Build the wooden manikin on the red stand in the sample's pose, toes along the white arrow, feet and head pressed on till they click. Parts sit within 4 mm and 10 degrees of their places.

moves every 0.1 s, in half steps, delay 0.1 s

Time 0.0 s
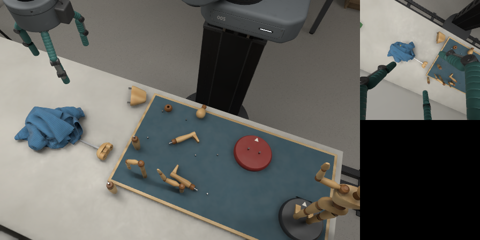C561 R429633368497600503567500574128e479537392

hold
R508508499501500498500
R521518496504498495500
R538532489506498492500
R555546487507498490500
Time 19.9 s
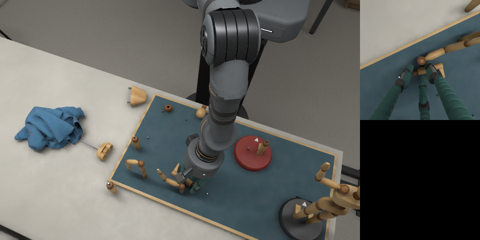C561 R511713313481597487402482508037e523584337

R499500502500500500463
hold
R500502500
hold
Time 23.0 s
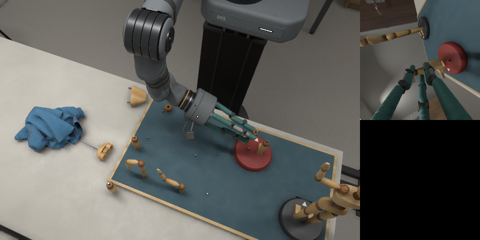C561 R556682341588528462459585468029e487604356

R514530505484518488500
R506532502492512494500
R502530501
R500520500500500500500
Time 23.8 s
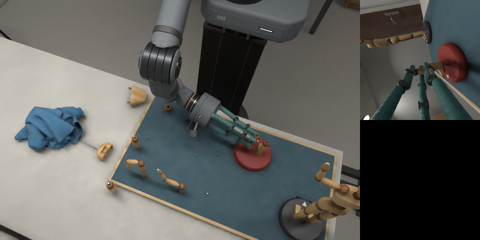C561 R559691342584514448464586464029e491626359

R500506503497502498500
R499512504495502496500
R500512503497502498500
R500510500
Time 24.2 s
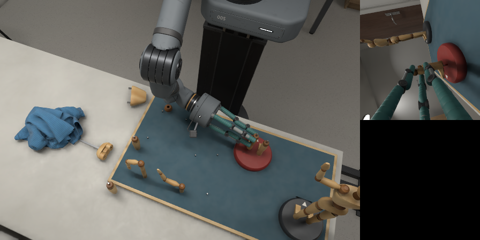C561 R559692342584511447465586462029e491629361

R500510500
R500508500
R500506500
hold
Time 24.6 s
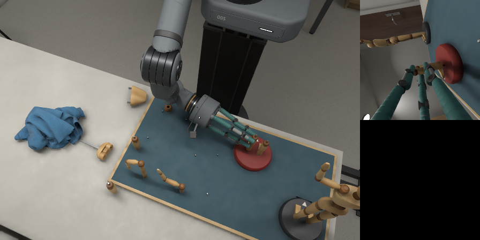C561 R559694342584511447465586462029e491631361

hold
hold
R500506500
R500514500
R500516500500500503500
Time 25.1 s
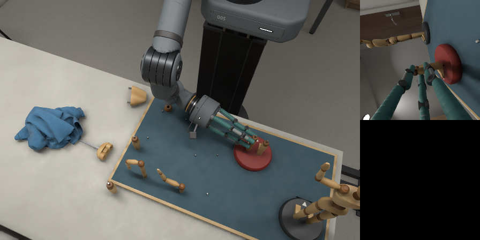C561 R559695342584511447465586462029e491632362

R500514500504500505500
R501518498504502508500
R501522498506502509500
hold
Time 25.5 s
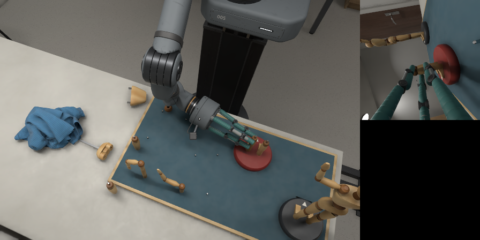C561 R559696342584511447464585462029e492633362

hold
R500512500502500504500
R500506500502500501500
R500504500500500500500
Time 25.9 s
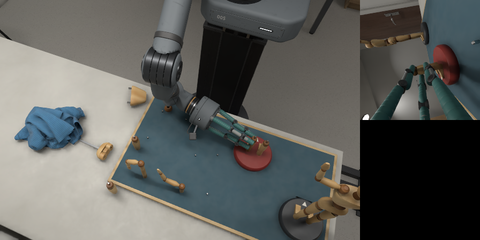C561 R559697342584511447465586462029e491633362

hold
hold
R500504500502502501515
hold
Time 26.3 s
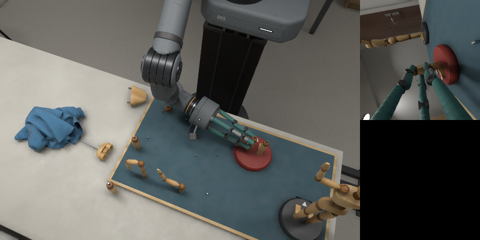C561 R559697342584511447465586462029e491633362

hold
hold
hold
hold
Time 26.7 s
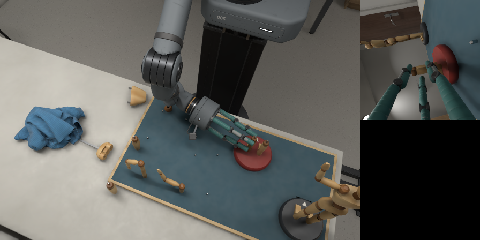C561 R559697342584512447464586463044e491633362

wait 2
R492498507
R480496513
R458494519502502504500
R439490521508504509500
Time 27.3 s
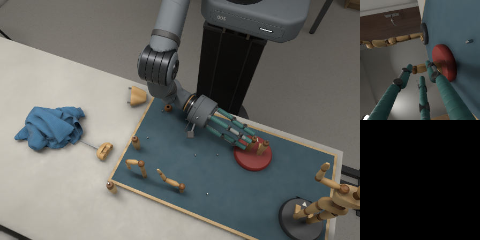C561 R556696344584512446464586463044e489633364

R413484512515508514500
R396478499518512519500
R388474486520514523500
R389472474523514522497
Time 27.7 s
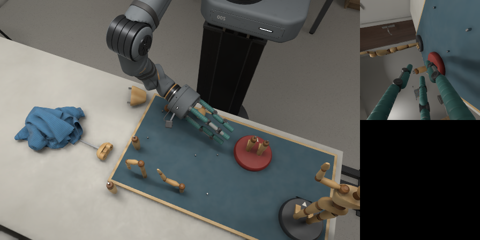C561 R537692345577528442452584476044e472619373

R389470464525516524500
R389472458524516525500
R387474457524518525500
R385474456524520525500
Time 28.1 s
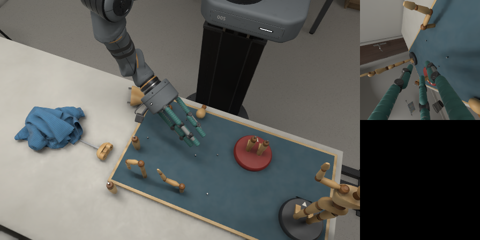C561 R513687338563551441435576496041e464593378

R385476456525520526500
R386478459525522526496
R383482459524522528500
R385488460523524530500
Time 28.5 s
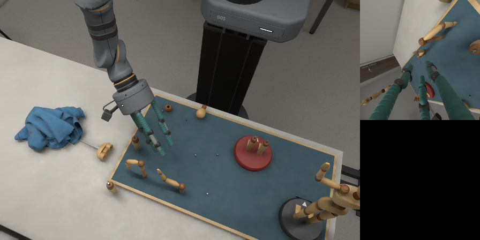C561 R488682329542572444423560520039e464573380

R382496461523526530500
R382504461524526531500
R393518459521524531500
R411534458518522529500
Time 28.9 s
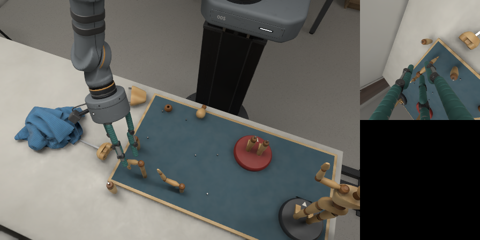C561 R463682321515587453417537542037e467564377

R441544463513518522500
R467546467509514514500
R485538476506508509500
R493530482
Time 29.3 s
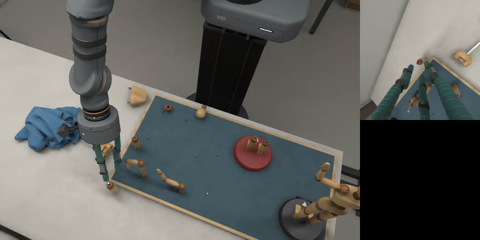C561 R452691315499592460419522554037e469570367

R498518489
R498510493
R499504494
hold
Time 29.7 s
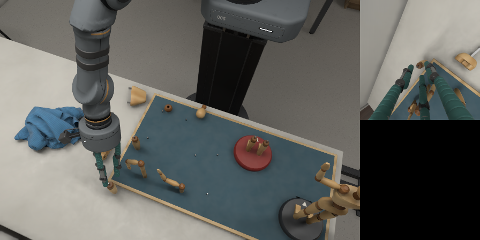C561 R451695313497592461419521554037e469575364

hold
hold
R502514494499502502500
R504526485
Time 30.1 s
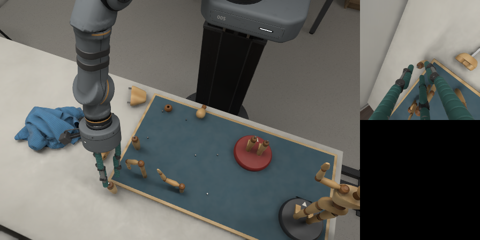C561 R451695312496592460419520555037e469575364

R502528484
R498526486
R498518493
R498510496
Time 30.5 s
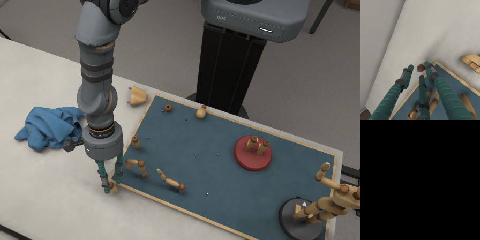C561 R452702309496592460419520555037e470581362

R500504497
hold
hold
R500500500500502500463
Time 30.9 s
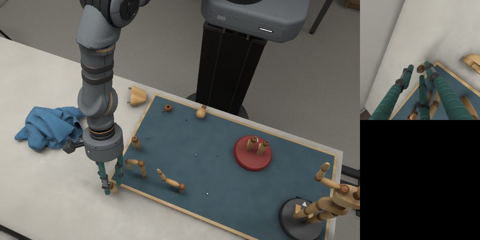C561 R452702309496592460419520555037e470582362

hold
hold
hold
hold
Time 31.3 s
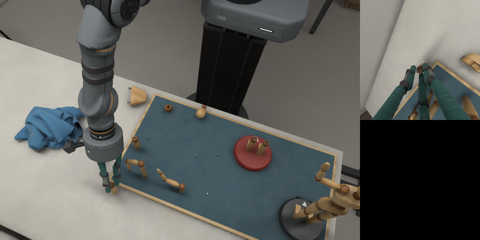C561 R452702309495592460420520556021e470582362

hold
hold
hold
R500490500
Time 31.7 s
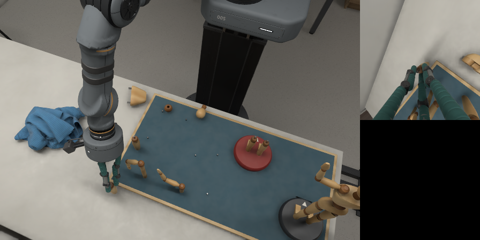C561 R452702309495592460420520556020e470582362

R500478500
R503466500500498500500
R511456498497496500500
R535446494497490500500
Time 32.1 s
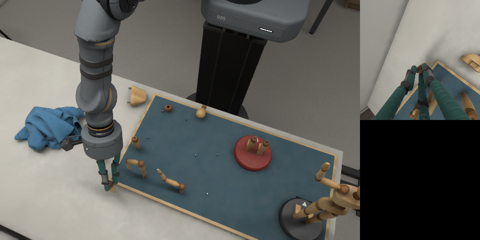C561 R452697308496591460419520555020e470578362

R562438487499484502500
R588440484499478502500
R603444483497474500500
R610448488498472499500
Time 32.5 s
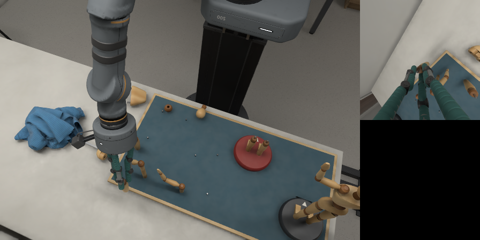C561 R467684306500591458412520544020e478567363

R612450492498472499500
R614456496498472499500
R614460501498472499500
R616460510497472500500
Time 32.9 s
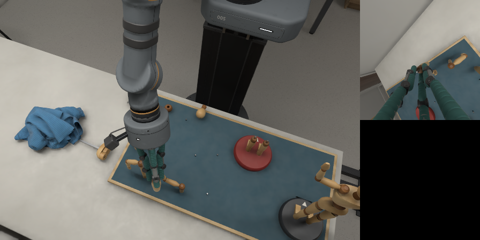C561 R491673305508590457405520524020e491556365

R617460518498470499500
R612464527498470499500
R610468533498472499500
R609470542501472498500
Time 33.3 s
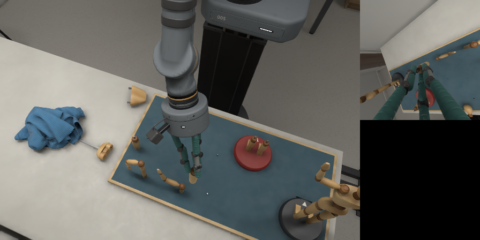C561 R516664309517589458402520503020e504548370

R609470552501470498500
R605476557501470498500
R600480563501470498500
R597484571503468500500
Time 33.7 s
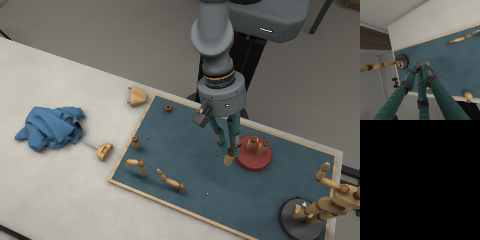C561 R538658321525589462404520482020e514542377

R595490577506468499500e537486531
R586504572506470499500e536494519
R572514567507472500500e533502510
R546522545507480500500e525508494
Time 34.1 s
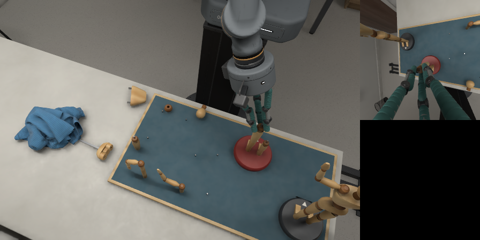C561 R558657337532590471410520461020e522538384

R522528521507490500500e516514482
R508530506
R502528501
R499518502
